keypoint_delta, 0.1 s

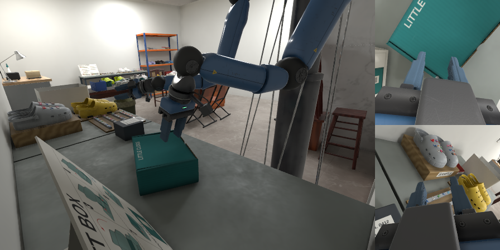R -369 171 993, -98 18 6, -9 -69 72, 45. L -61 228 547, -28 94 19, 70 7 71, 43. Base. Camera 387, -2 34 94, 100 4 0

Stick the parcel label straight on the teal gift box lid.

R500507522495486496498474484 L491502477488495505507501502 B500500500
